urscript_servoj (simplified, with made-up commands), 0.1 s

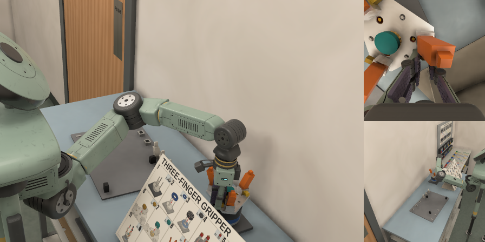R joints -28 109 77 97 69 99 141, 673 -198 133, -1 0 -100, -56 -83 1, 14. Torso joints 615. Base. Camera -15 -936 1014, 49 70 -52, 84 -53 9
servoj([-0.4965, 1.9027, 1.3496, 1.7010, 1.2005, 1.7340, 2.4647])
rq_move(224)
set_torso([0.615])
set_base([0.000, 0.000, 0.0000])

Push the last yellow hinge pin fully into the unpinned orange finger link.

servoj([-0.4967, 1.9026, 1.3495, 1.7014, 1.2078, 1.7291, 2.4657])
rq_move(241)
set_base([0.000, 0.000, 0.0005])
